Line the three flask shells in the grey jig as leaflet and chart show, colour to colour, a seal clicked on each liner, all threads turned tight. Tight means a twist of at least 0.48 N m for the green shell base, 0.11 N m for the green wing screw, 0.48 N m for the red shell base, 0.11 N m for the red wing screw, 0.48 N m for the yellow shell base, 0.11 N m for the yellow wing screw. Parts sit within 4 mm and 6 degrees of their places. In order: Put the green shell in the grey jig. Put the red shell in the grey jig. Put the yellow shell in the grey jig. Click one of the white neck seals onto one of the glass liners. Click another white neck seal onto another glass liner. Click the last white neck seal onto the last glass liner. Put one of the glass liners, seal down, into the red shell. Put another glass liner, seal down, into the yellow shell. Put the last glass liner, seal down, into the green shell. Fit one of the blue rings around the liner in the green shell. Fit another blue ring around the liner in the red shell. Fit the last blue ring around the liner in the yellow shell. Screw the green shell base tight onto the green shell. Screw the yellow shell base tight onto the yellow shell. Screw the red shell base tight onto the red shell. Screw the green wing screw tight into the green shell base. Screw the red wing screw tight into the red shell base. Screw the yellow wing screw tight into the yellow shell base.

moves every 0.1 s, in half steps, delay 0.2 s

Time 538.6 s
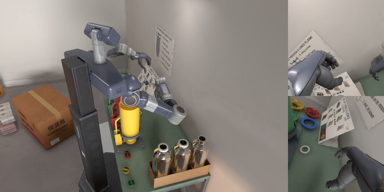C535 R526731571492599490510511599078t515500625i524593625m506593625r490540566l478539559e551688474 L506670596533593516415537463033t515477624i521429625m504429625r487428622l473427609e417667628

R425576558508442502500e473526567
R425578554510444501500e467526569
R426582548511448498500e459528568
R428586543511450498500e453530565
R435592536511456498500e447534560
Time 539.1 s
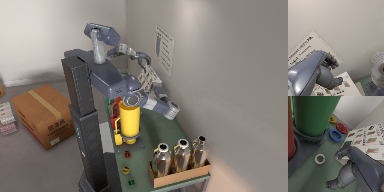C535 R506752587495600493456504590078t515500625i524593625m506593625r490540566l478539559e544694492 L506670596533593516415537463033t515477624i521429625m504429625r487428622l473427609e417667628

R446592527510466497500e445534549
R462580514507478496500e454528532
R479562503505488497500e466522518
R492534498503494498500
R496510498
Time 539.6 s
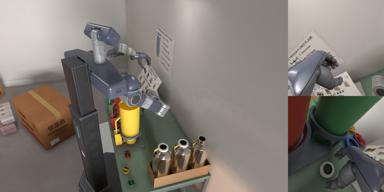C535 R492776595499600499430501571078t515500625i524593625m506593625r490540566l478539559e531702507 L506670596533593516415537463033t515477624i521429625m504429625r487428622l473427609e417667628

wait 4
R501498497
R501496497
hold
hold
hold
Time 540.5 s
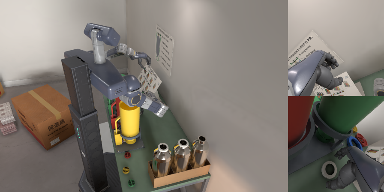C535 R492778595500600500429500570078t515500625i524593625m506593625r490540566l478539559e529704508 L506670596533593516415537463033t515477624i521429625m504429625r487428622l473427609e417667628

R501514497502500499500
R501530497
R501536497
R499532498
R499520498
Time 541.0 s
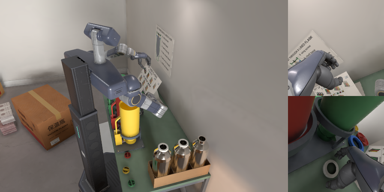C535 R492783595500600500429500570078t515500625i524593625m506593625r490540566l478539559e528705508 L506670596533593516415537463033t515477624i521429625m504429625r487428622l473427609e417667628

hold
hold
Rt500504500i500495500m500495501
Rt500511500i500487500m500487501
Rt500511500i500487500
Rt500511500i500489500m500488500
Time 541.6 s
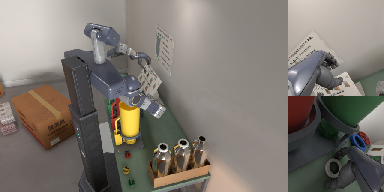C535 R492786595500600500429500570077t515501625i524592625m506593625r490540566l478539559e525707508 L506670596533593516415537463033t515477624i521429625m504429625r487428622l473427609e417667628

Rt500509500i500495500m500495500
Rt500498500i501500500m500495500
Rt501515498i499493499m500492498r500500499l501500499
Rt502532493i498484497m500484495r500500497l501500498
Rt504546486i498478495m500479493l501500497
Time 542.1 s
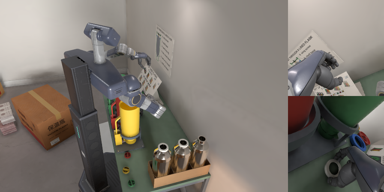C535 R492786596500600501429500570055t515510625i524580625m506580626r490540566l478539559e525707508 L506670596533593516415537463033t515477624i521429625m504429625r487428622l473427609e417668628

Rr500500497
Rt504545485i498476494m499477493r500500497l500500498
Rt503541487i498477495m499479494l500500498
Rt502535491i498481497m499482496r500500497l500500498
R501494497t502528494i499485498m499486497l500501498
R502470496501500502500t501519497i499489499m500490498r499500497l500501498
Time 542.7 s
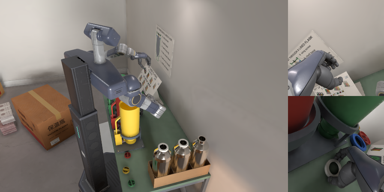C535 R492786595500600500429500570050t515513624i524578625m506579625r491540561l479540555e525707508 L506670596533593516415537463033t515477624i521429625m504429625r487428622l473427609e417668628

R508442493500500504500t501513498i499492499m500492498l500501498e531482486
R523420477t500510499i499493499m500494499r500501498l500501498e546476468
R540412458499502503500t500512499e553478445
R555418439499504503500t501519498i499490499m500491499r500502499e552482427
R563428425498504504500t502531494i499485498m499486497e546486417
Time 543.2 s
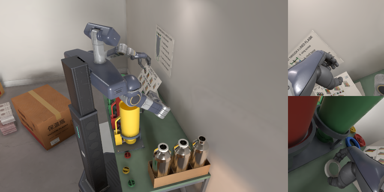C535 R496773592498600501429498570052t515511624i523578625m506579625r490541557l478541552e532704504 L506670596534593516415537463033t515477624i521429625m504429625r487428622l473427609e417667628

R567436418498504504500t504541489i499480496m499481494r499502500e537486410
R568440415498506501500t503539490e531486407
R567444413498508501500t503537491m500482495r500501499e522484408
R566446412498508501500t503534492i498482496m500484495e515482407
R565446410498508501500t502530494i498485497m500486496e506480408
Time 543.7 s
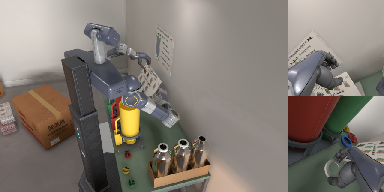C535 R513755572497600501433497574050t515512624i524577625m506578625r490543557l478541551e543700480 L506670596533593516415537463033t515477624i521429625m504429625r487428622l473427609e417668628

R566448407498508501500t502525496i498488498m499489498e500480409
R565450406498510501500t502521497i499489499m499490498e492480412
R563452407500510500500t501519497i499490498m500491498e485478413
R560452406500510500500t501518498i500491499m500492498
R561452403500512500500t501520497i499489498m500491498
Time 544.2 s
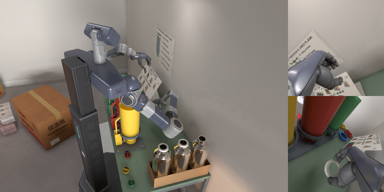C535 R531741547496600501440497580051t515512624i523578626m506578626r490543556l478541551e543695454 L506670596533593516415537463033t515477624i521429625m504429625r487428622l473427609e417668628

R561452403502514499500t502527495i499487498m500488497e466478423
R560454401502514499500t502531493i499485497m500486496e464476428
R558454402503514501500t502532493i499484497m499485496e461478435
R558454402503514501500m499485496e462480444
R560454401504514500500t502530494e461480451
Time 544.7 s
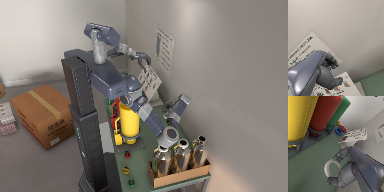C535 R547728520497600503450496587051t515512624i524577625m507578625r490543556l478541551e534690431 L506670596533593516415537463033t515477624i521429625m504429625r487428622l473427609e417668628

R560456401505514501500t502528494i498485497m500486496e466478459
R561456403505514501500t501526495i498486498m500487497e473478467
R562456405505516501500t501524496i499487498m500489497e482476474
R562456405507516503500t501523496i499488498e487474478
R563456407507516503500t501522497m499490498e496474486
